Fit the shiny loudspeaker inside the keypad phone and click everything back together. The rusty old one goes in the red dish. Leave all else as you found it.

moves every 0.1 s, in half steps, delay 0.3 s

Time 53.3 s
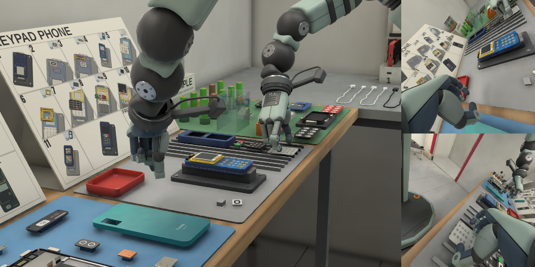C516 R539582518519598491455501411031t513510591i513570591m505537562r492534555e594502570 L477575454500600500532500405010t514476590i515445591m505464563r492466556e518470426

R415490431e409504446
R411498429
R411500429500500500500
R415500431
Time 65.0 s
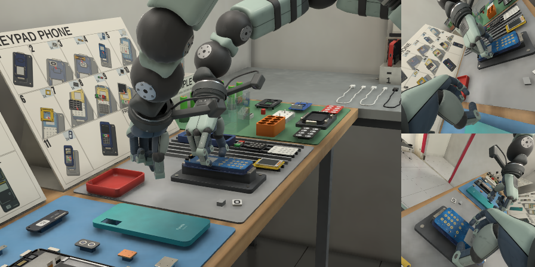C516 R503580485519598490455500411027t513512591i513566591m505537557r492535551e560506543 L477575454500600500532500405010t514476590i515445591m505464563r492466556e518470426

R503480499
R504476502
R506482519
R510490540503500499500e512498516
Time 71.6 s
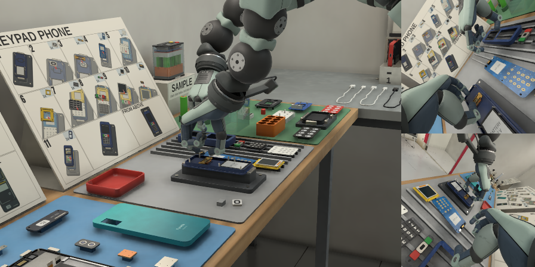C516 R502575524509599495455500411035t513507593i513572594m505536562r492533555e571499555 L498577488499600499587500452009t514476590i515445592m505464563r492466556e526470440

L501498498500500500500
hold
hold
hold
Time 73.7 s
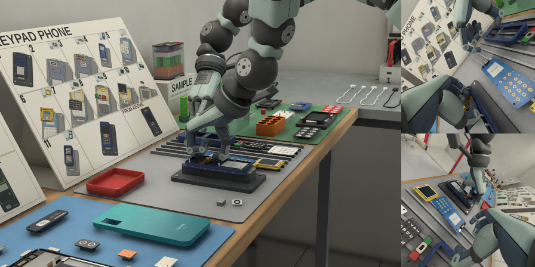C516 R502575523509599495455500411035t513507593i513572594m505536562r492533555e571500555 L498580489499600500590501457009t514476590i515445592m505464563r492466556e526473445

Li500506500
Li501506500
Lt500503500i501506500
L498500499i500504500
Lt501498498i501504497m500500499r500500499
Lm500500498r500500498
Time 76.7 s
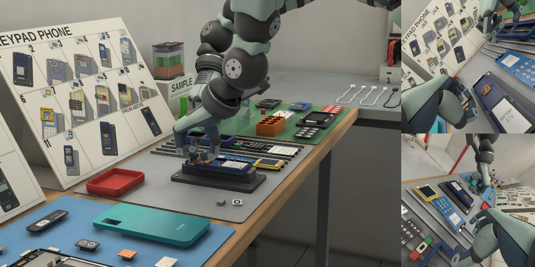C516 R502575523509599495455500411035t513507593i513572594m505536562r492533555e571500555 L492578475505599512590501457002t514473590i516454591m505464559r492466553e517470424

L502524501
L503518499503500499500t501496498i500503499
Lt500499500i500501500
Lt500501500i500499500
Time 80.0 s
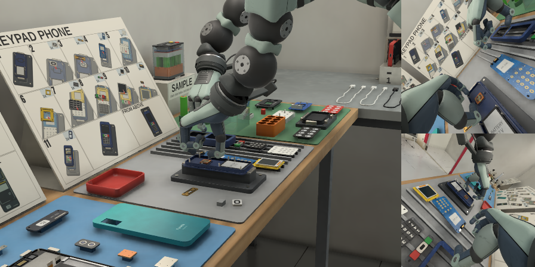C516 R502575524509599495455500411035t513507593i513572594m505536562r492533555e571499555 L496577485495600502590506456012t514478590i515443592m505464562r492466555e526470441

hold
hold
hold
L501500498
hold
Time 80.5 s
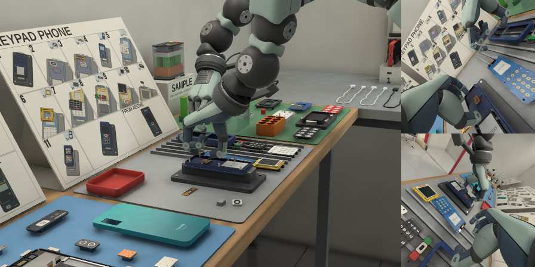C516 R502575523509599495455500411035t513507593i513572594m505536562r492533555e571499555 L496578486495600501590505456012t514478590i515443592m505464562r492466555e526471442

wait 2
L501504498502502501500
L501510498
L502512496502502501500
L501510498
L501506498
hold
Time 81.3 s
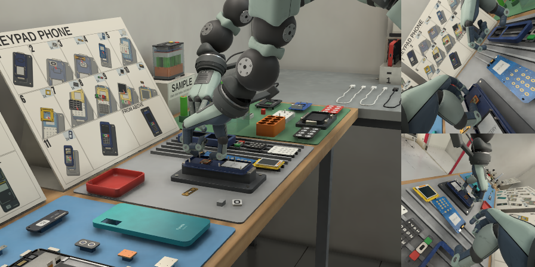C516 R502575523509599495455500411035t513507593i513572594m505536562r492533555e571499555 L496579486494600502589506455012t514478590i515443592m505464562r492466555e525472442

hold
Lt500497500i500504500
Lt500495500i500505500
Li500505500
Li501505500
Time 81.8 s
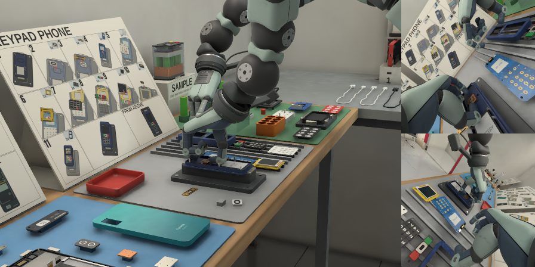C516 R502575523509599495455500411035t513507593i513572594m505536562r492533555e571499555 L496580486494600502589506455012t514478590i515443592m505464562r492466555e525473443

Lt501502500i501505500
Lt500503500i500505500
Li500505500
Li501505500
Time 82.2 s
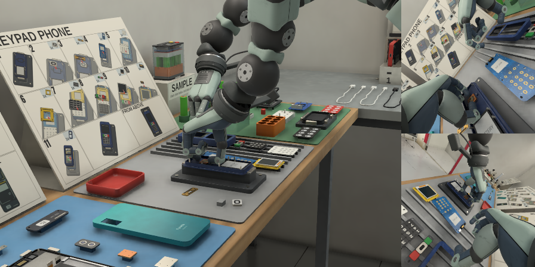C516 R502575523509599495455500411035t513507593i513572594m505536562r492533555e571499555 L496580486494600502589506455006t514475591i515449592m505464562r492466555e525473443

Li501505500
Lt500497499i500502498
Lt501495498i501503497m500500498r500500498
Lm500500497
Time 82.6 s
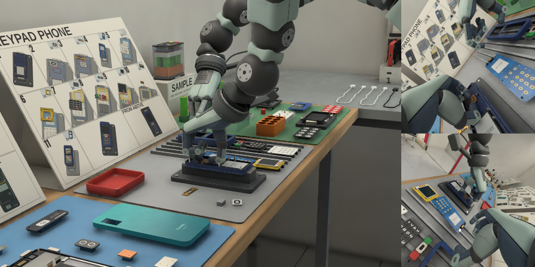C516 R502575523509599495455500411035t513507593i513572594m505536562r492533555e571499555 L496580486494600502589507455006t514478591i516454593m505464562r492466555e525473443

Lt500495498i501506497r500500497
Lt500497498i500506497m500500497
Lm500500497r500500498
Lt500497498r500500498
hold
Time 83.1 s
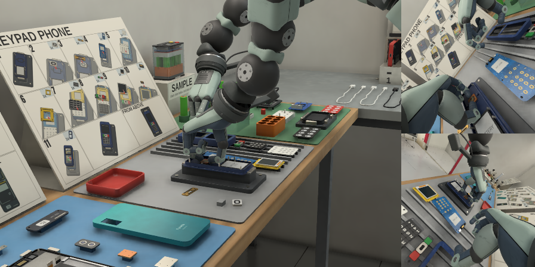C516 R502575523509599495455500411035t513507593i513572594m505536562r492533555e571499555 L496580486494600502589506455005t515475591i516452593m505464559r492466553e525473443

Lm500500498r500500498
hold
L501498498
L501494498m500499499r500499499
L496486498
L488478496
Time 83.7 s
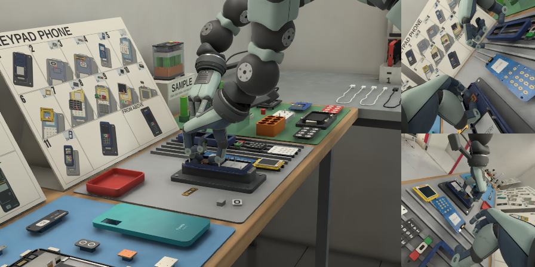C516 R502575523509599495455500411035t513507593i513572594m505536562r492533555e571499555 L496580486494600502589506455005t515475591i515452593m505464555r492466550e525473443

L479478493501510498500
L466484491501522498500
L455492487498532499500
L449498486498536499500
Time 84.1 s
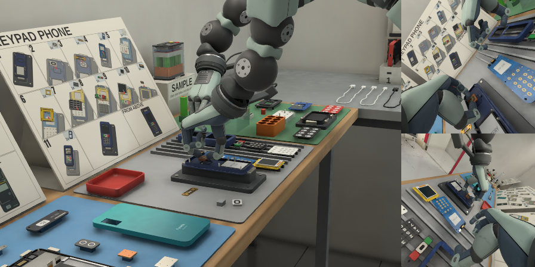C516 R502575523509599495455500411035t513507593i513572594m505536562r492533555e571499555 L494577486494600502589506454005t515475591i515452593m505463555r492465549e524470438

L443498487500538500500
L443498487500540500500
L443498487498540499500
L444498486498538499500
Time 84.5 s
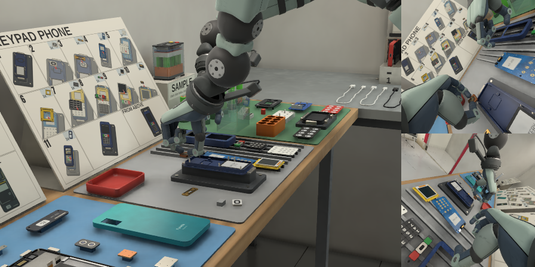C516 R502575523509599495455500411035t513507593i513572594m505536562r492533555e571499555 L484576483496600502576504435005t515475591i515452593m505463555r492465549e517472425

L443498487498538499500
L445498488498540499500
L447504489498538499500
L449514488498536499500
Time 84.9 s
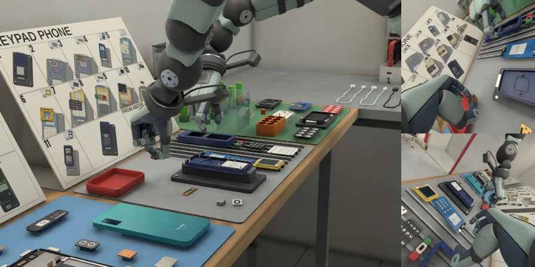C516 R502575523509599495455500411035t513507593i513572594m505536562r492533555e571499555 L472576480498600502554503416005t515475591i515452593m505463555r492465549e511477417

L459520491498532499500
L473520492500524500500
L487516495500514500500
L496506498
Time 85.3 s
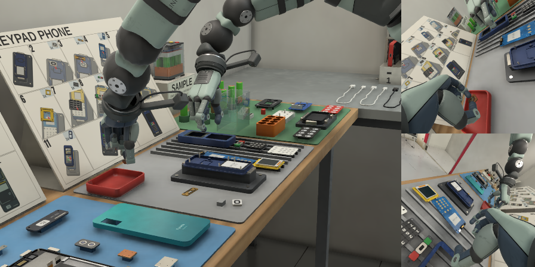C516 R502575523509599495455500411035t513507593i513572594m505536562r492533555e571499555 L460578478499600501529501404005t515475591i515452593m505463555r492465549e506486416

Lt498496498r500499499
hold
hold
hold
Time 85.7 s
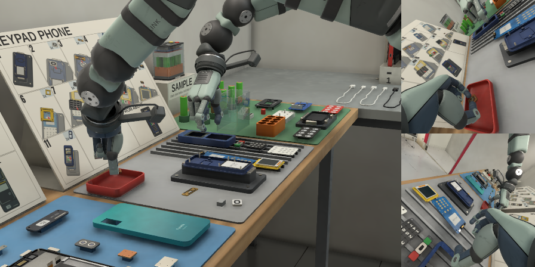C516 R502575523509599495455500411035t513507593i513572594m505536562r492533555e572499555 L457581477499600500520500402005t515475591i515452593m505463555r492465549e505490417

hold
hold
L505514496499502502500
L505528491499504502500
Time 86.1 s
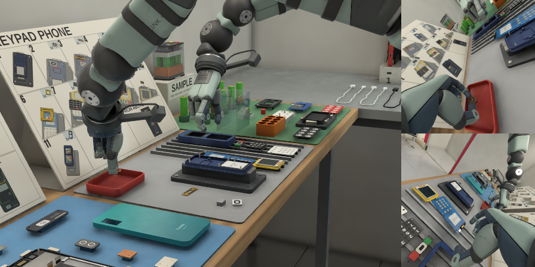C516 R502575523509599495455500411035t513507593i513572594m505536562r492533555e572499555 L457581477499600500520501402005t512475591i515452593m505463555r492464548e505490417

L504528493
L502518496t501497498i501505498
Lt500499499i500502499
Lt500501500i500499500
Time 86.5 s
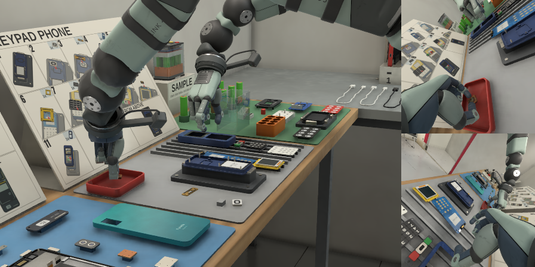C516 R502575523509599495455500411035t513507593i513572594m505536562r492533555e572499555 L458585476499600500518500402005t512475591i515452593m505463555r492464548e504492417

hold
L502498501t500502500i500498500
Lt500503500i499495500m500500502r500501502
Lt501503499i499493499m500501505r500501504
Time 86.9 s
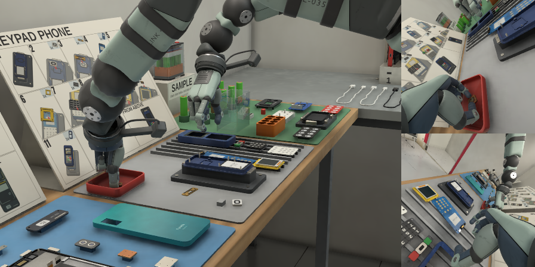C516 R502575523509599495455500411035t513507593i513572594m505536562r492533555e572499555 L458587476499600500518500402005t513475591i515452593m505463555r492464548e503493417

Lt501501500i499495499m500500505r500501505
Lt502499500m500500505r500501505
Lt501498500
Lt501498500m500500503r500501502
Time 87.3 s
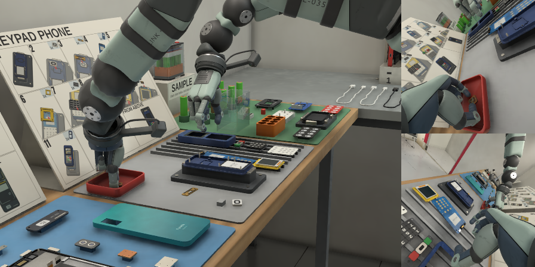C516 R502575523509599495455500411035t513507593i513572594m505536562r492533555e572499555 L457587476499600500518500402011t513479591i515447592m505463558r492465551e503493417

hold
Lr500500501
L503496499
L504480497
L506462497t500502500i500498500
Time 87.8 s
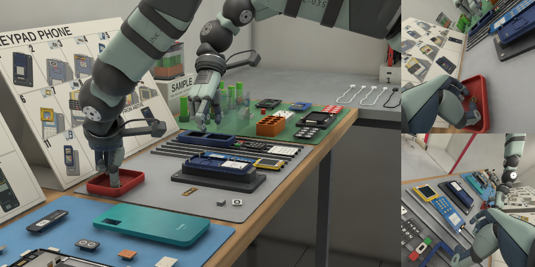C516 R502575523509599495455500411035t513507593i513572594m505536562r492533555e572499555 L458587476499600500518500402010t514476591i514445592m505463562r492466555e503493417

L515450494500498500500
L524448490500494500500
L539464483500482500500
L553482478500472500500
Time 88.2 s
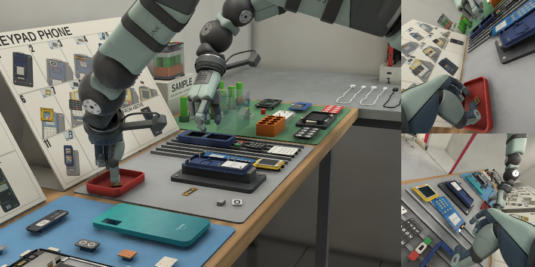C516 R502575523509599495455500411035t513507593i513572594m505536562r492533555e572499555 L458582476499600500518500402011t514477591i514444592m505463562r492466555e505488416

L563494475500466500500e522460476
L569498474500466500500
L572500473500466500500
L570500472500464500500
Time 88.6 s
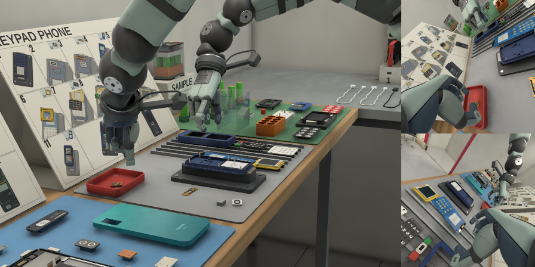C516 R502575523509599495455500411035t513507593i513572594m505536562r492533555e572500555 L467575472499600500533501406012t514478591i514443592m505463563r492466555e510477411

L570500472500464500500
L570500472500466500500
L570502472499466497500
L570502472499464497500
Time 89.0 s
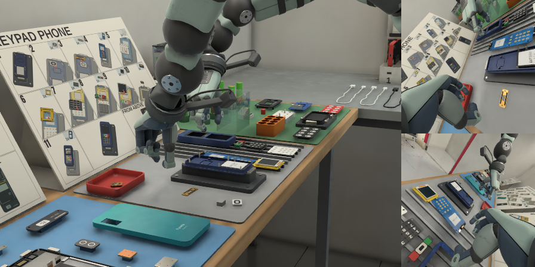C516 R502574523509599495455500411035t513507593i513572594m505536562r492533555e571500555 L482576467498600501557501418012t514478591i514443592m505463563r492466555e516470408

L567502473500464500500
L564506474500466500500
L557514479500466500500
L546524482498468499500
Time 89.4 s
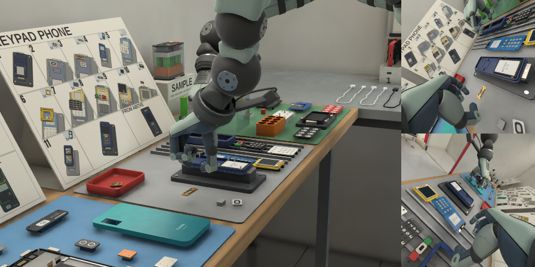C516 R502575523509599495455500411035t513507593i513572594m505536562r492533555e571500555 L497576461499600500576501435012t514478591i514443592m505463563r492466555e522464415

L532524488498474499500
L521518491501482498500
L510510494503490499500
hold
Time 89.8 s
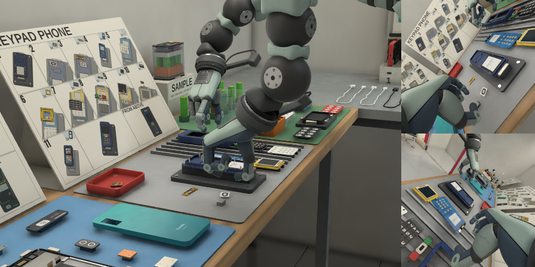C516 R502575523509599495455500411035t513507593i513572594m505536562r492533555e571500555 L508580457499600500589501454012t514478591i514443592m505463563r492466555e529464436

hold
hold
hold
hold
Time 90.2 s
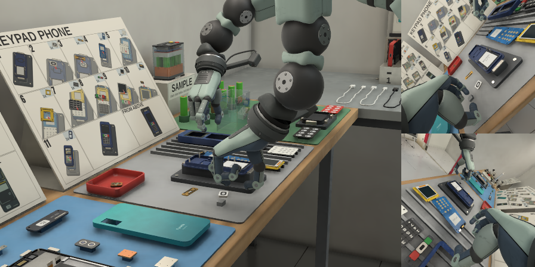C516 R502575523509599495455500411035t513507593i513572594m505536562r492533555e571500555 L509581457499600501592501460012t514478591i514443592m505463563r492466555e530465439

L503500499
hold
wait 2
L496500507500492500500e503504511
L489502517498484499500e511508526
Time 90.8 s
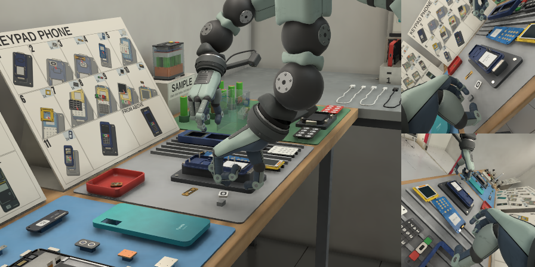C516 R502575523509599495455500411035t513507593i513572594m505536562r492533555e571500555 L509582457499600501592501460012t514478591i514443592m505463563r492466555e530465440

L482504529497476501500e511512533
L479504534499470502500e505518528
L481504531502474501500e498518517
L487502520500480500500e493514510
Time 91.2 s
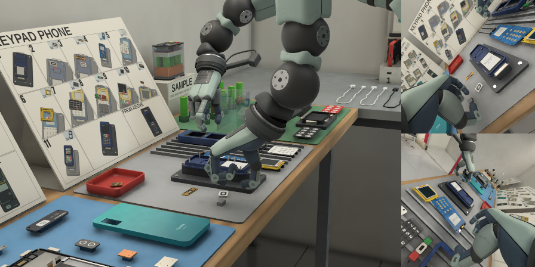C516 R502574523509599495455500411035t513507593i513572594m505536562r492533555e571499555 L507582460499600500595501470012t514478591i514443592m505463563r492466555e532467444

L494500511e494510506
hold
hold
hold
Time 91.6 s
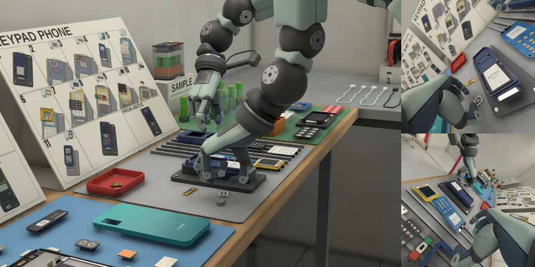C516 R502575523509599495455500411035t513507593i513572594m505536562r492533555e571499555 L504583465499600499599501485012t514478591i514443592m505463563r492466555e532469447

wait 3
L501510498501500503500e486514504
L504520497503502504500e478528506
L503522499e477528505
L501518498e478522502
